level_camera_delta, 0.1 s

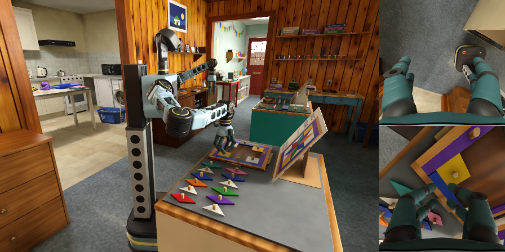R 178 435 945, 3 100 1, 88 -3 47, 20, tips 19 -18 131, 19 18 131, -19 18 131, -19 -18 131. L 177 244 1636, 0 100 0, -6 0 -100, 112, tips 19 66 131, 19 -66 131, -19 -66 131, -19 66 131. Base. Camera 504, 0 31 95, 100 0 0

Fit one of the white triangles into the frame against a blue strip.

R468495449499485502499i500500500m500500500r500500500 L499499499500500500500 B500500500
